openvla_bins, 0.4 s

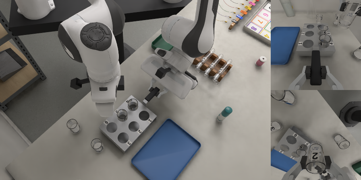R -87 9 736, -1 45 89, -3 -89 45, 36. L 72 5 815, -59 79 12, -74 -60 30, 20. Camera 1589, 1 -45 -89

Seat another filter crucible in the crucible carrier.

145 139 114 128 132 136 88 115 113 135 128 135 142 0
